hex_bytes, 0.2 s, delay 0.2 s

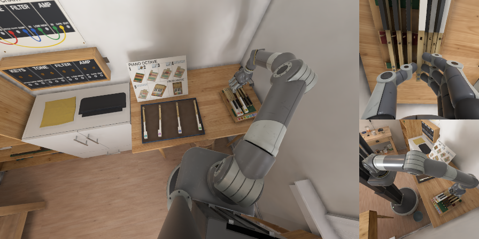R 430 817 674, -8 100 2, -96 -7 -29, 7, tips 0 -16 176, 30 15 178, 0 15 178, -30 14 178. Base. Camera 919, 0 90 44, 100 0 0

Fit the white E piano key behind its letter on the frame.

7FD80483981A8087E2FFF800800800800800800800800800800800800800800800
